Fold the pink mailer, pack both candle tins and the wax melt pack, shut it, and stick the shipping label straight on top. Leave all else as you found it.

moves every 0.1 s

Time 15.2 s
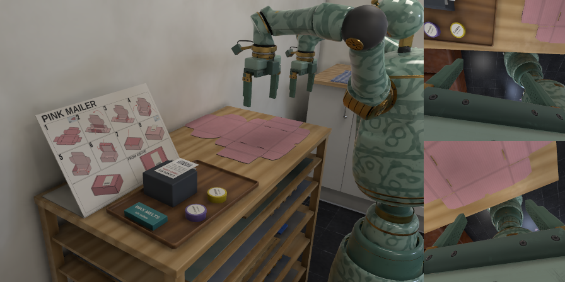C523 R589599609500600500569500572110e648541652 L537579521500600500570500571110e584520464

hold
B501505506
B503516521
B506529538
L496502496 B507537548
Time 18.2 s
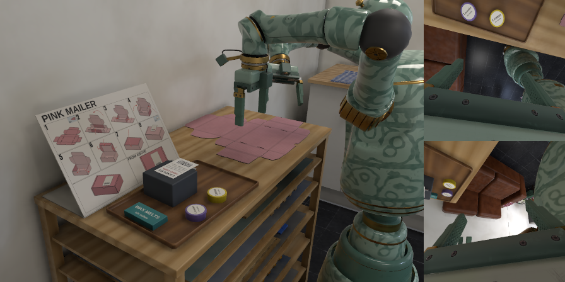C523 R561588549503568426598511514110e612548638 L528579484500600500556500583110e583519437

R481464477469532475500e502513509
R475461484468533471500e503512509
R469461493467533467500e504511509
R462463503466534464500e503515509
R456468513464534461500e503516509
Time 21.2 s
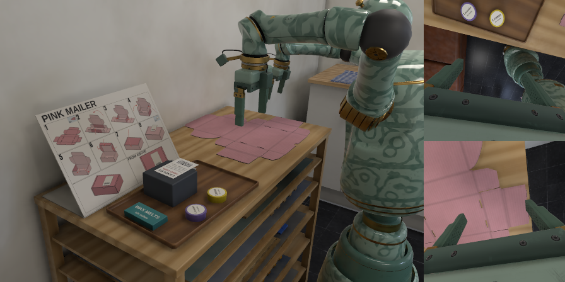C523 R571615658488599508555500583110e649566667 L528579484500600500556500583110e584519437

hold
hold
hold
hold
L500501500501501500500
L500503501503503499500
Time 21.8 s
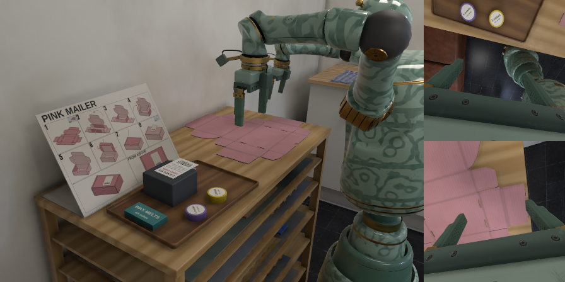C523 R571615658488599508556500583110e649566667 L528579484500600501557499582110e583520437

L500505502505504499500e494514489
L500507503506506499500e492520485
R501500500 L500509505507508499500e490524484
L499510508509509499500e488529484
L499511511510511499500e485534484
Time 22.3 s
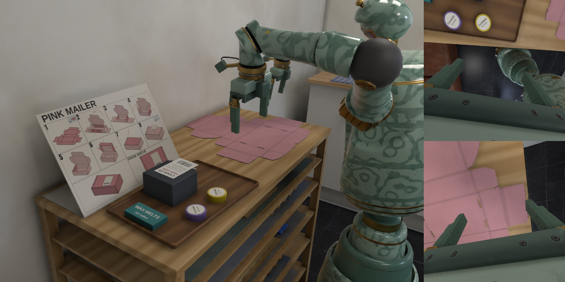C523 R572615658488599508556500583110e649566667 L527584487503599515568486572110e578532429

L498513515511512499500e481538486
L497514519512511499500e478542489
L496515523512509499500e475546493
L495517529512506498500e471549499
L494520535512502495500e467549507
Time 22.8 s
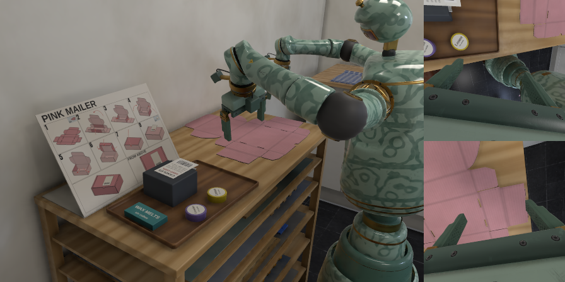C523 R572615658488599508556500583110e649566667 L525593500511592536577469555110e565556425

L494522541510499492500e464548514
L495522548508496490500e461545524
L497522556505493489500e461539532
L502520562502493489500e461532541
L507516566499494490500e461524550
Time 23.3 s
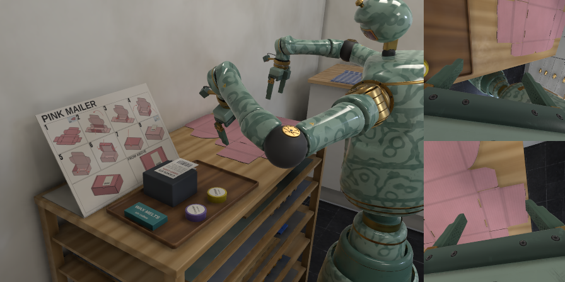C523 R571615658488599508556500583110e649566667 L524606530525585547563449558110e544579440

L513514568496495492500e464516555
L519510568494496495500e468507559
L523507565493496498500e474498561
L526506560492497501500e479490562
L527505554491497504500e485485560
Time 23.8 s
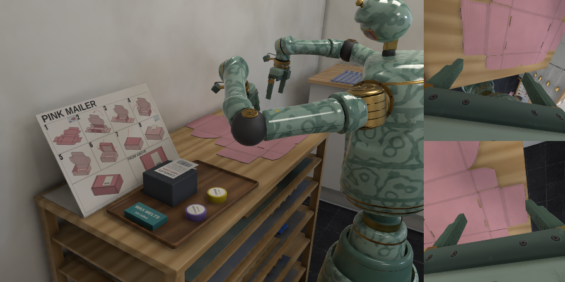C523 R572615658489599508556500583110e649566667 L535612567528589536557455569110e527581474

L526504549491496506500e491481558
L525504542492496508500e497478555
L523504535493496510500e501477548
L519503530494496511500e504476542
L515503525495496511500e507477538
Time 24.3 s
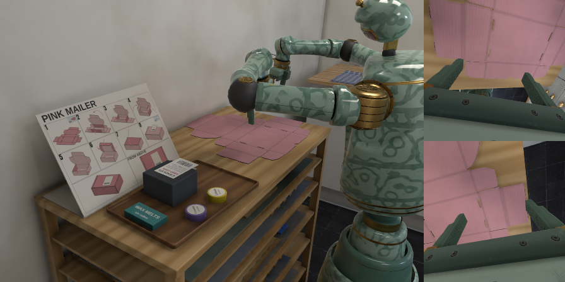C523 R572615658489599508556500583110e649566667 L548614588509597522558476578110e526569504

L513503520497497511500e508481531
L510502515498497510500e508483524
L507501511498497508500e508485520
L505501509499498506500e507488515
L503500505500499504500
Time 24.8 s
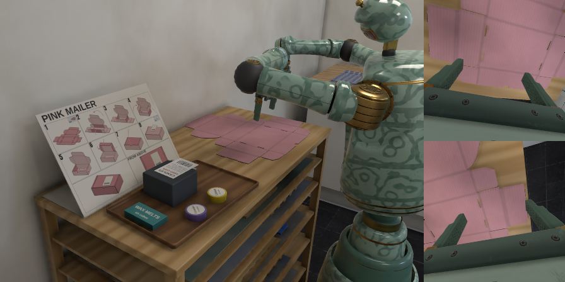C523 R572615659488599508556500583110e649566667 L552615596493598518557489582110e530560517

L502500502500500502500
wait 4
L501499499
hold
hold
R494514504498501499460 L489518500497500500500
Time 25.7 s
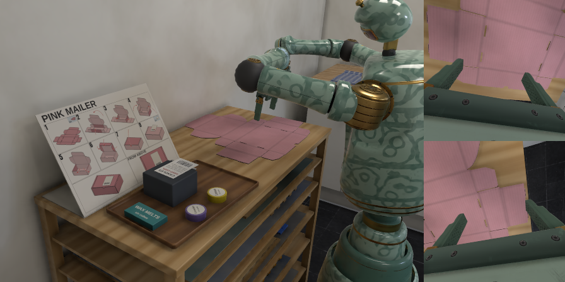C523 R572615658488599508556500583110e649566667 L553615596492598518557490582110e531559518

R487529509496502499460 L478537502495499500500
R483536511496502499460 L474544503494499499500
R484535512496502499474 L475542503494499499500
R485534511496502499500 L479539502495499500500
R485533510497502500500 L483535502496500500500
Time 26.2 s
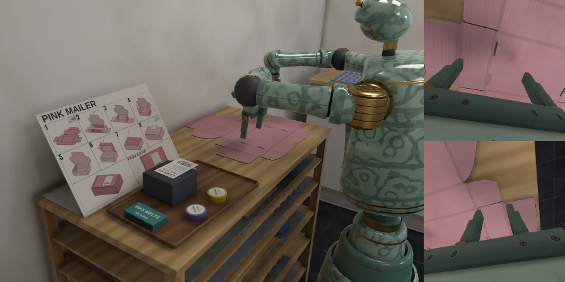C523 R563633664492600500559505580044e641576664 L540637597493600507556498583110e531573522

R487530508498502500500 L490527501
R491527505498501500500 L497518500
R495522501 L500513500500500501500
R499518499 L501512500
R500510499 L501508500
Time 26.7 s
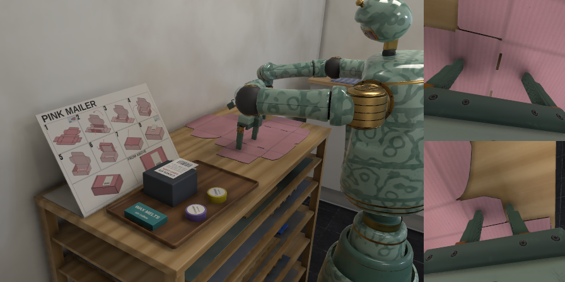C523 R559647667492600497561507579044e635584661 L537648597493600505556500583110e532579524

hold
R500505500
hold
R500504500
R498502497499501500500
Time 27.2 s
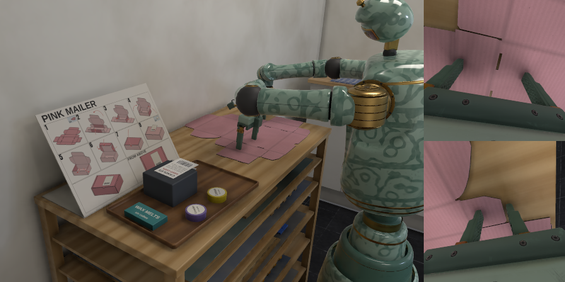C523 R559647667492600498561506579044e635584661 L537648597492600505556500583110e532579524

R496499495
hold
R498498498
R498495498
R498491498
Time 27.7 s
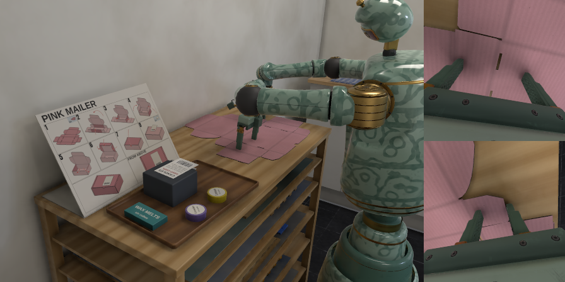C523 R558646665492600498561506579045e634583660 L537648597493600505556500583110e532579524

R497486496499500501500
R495481494
R493480491
R492481488499500501500
R491483486498500501500
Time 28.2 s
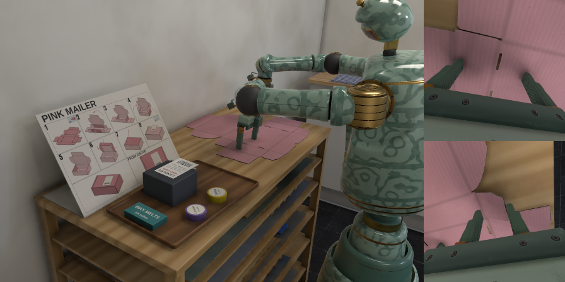C523 R556636662492600497561507579045e633579660 L537648597492600505556500583110e532579524

R492487488
R502499504
R513511520
R513525519499500501500
R506534508
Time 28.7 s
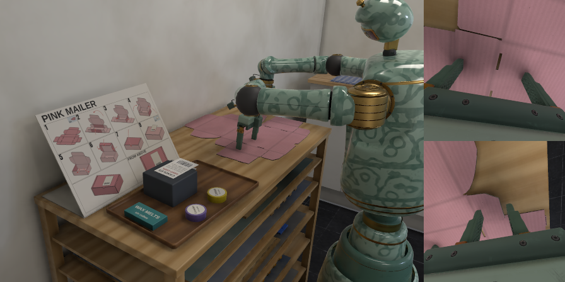C523 R559642666491599496561509579044e636580662 L537648597492600505556500583110e532579524

R499524500
R496506496
R495488493
R493476490
R489474485
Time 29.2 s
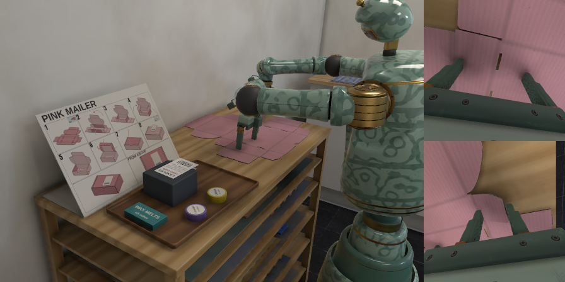C523 R557640664491599496561509579044e634581661 L537648597492600505556500583110e532579524

R485479479
R482487475
R480495472
R479508470
R480519471
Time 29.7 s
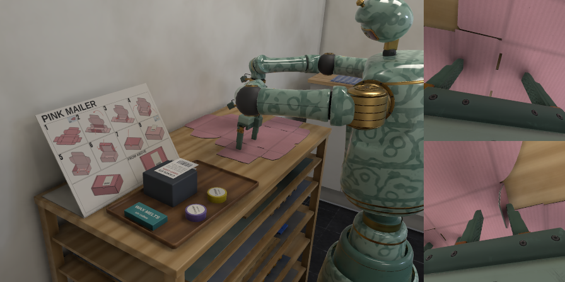C523 R547637648491600496561509579044e625578655 L537648597492600505556500583110e532579524

R484526477
R489527484
R495518493
hold
hold
R500500501
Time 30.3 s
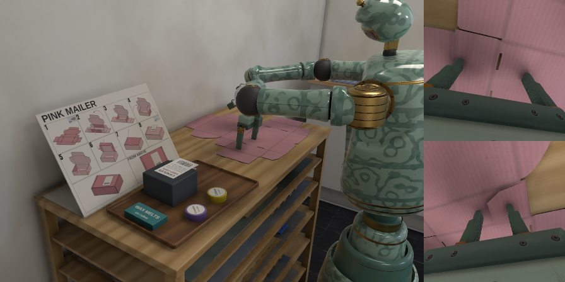C523 R543645643491600496561509579044e620584650 L537648597492600505556500583110e532579524

R504486507e506489507
R509469514
R513464520
R516468524
R522476527
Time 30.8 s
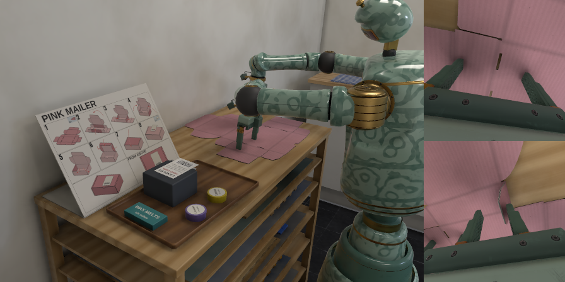C523 R548631651491599496561509579044e626576656 L537648597492600505556500583110e532579524

R528484526
R537494511
R544502493
R548506484
R548508481
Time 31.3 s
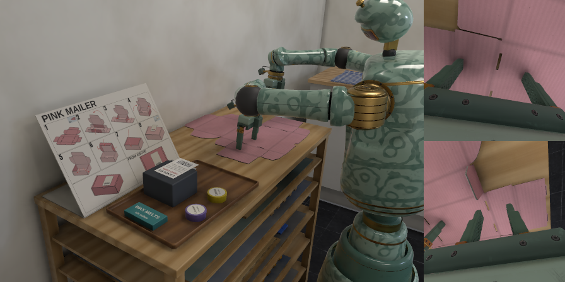C523 R570628653490599496561509579044e647574666 L537648597493600505556500583110e532579524

R547508479
R547508479
R546511479
R544516480
R534526483500500499500
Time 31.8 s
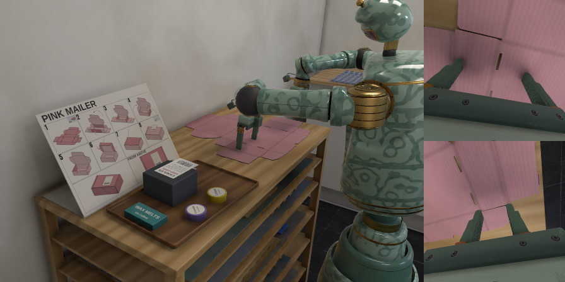C523 R593633643490599496561509579044e669575670 L537648597492600505556500583110e532579524

R522535486501500498500
R511533492
R503526496
R500514499
R499505500
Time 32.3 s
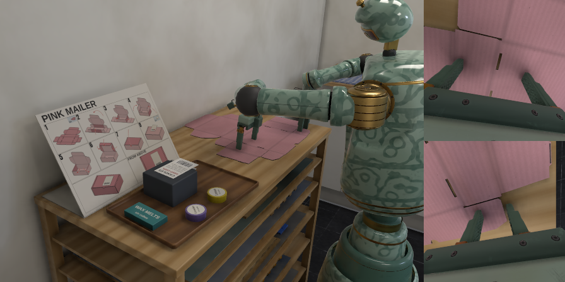C523 R602647638492600498561507579044e671581670 L537648597492600505556500583110e532579524

hold
hold
R498503499
R497501497
R496500495
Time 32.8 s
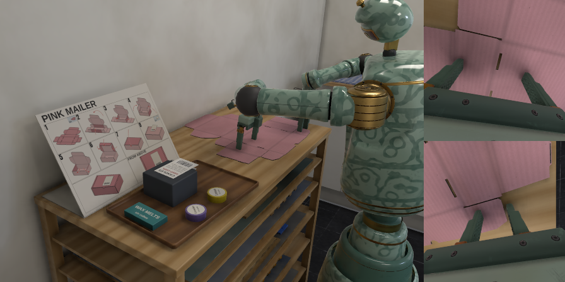C523 R601647638493600498561506579044e670581670 L537648597492600505556500583110e532579524

R495498495
R497498497
R497498498
R497495497
R496491497
